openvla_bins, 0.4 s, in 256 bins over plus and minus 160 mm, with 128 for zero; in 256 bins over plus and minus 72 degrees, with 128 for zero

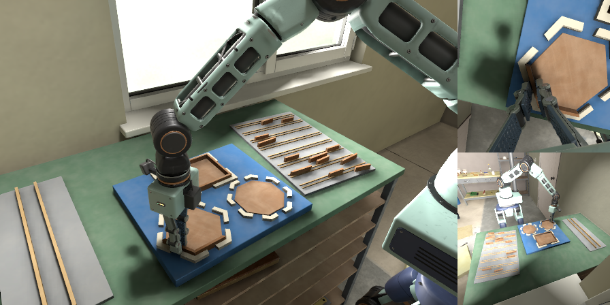R -112 199 719, -4 83 55, 40 -50 77, 12. Base. Camera 620, 4 -83 -55

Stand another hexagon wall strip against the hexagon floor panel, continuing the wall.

129 125 126 128 128 128 31 128 128 128
